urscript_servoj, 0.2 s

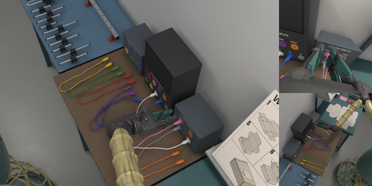R joints 105 50 55 124 6 71 111, 803 -209 137, 95 -6 -31, -6 -100 0, 22. Torso joints 615. Camera 367 -743 1333, 27 48 -83, 87 -49 0
servoj([1.8292, 0.8686, 0.9562, 2.1711, 0.0984, 1.2312, 1.9374])
rq_move(205)
set_torso([0.615])

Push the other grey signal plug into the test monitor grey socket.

servoj([1.7630, 0.7996, 0.9632, 2.1812, 0.0838, 1.3652, 1.9959])
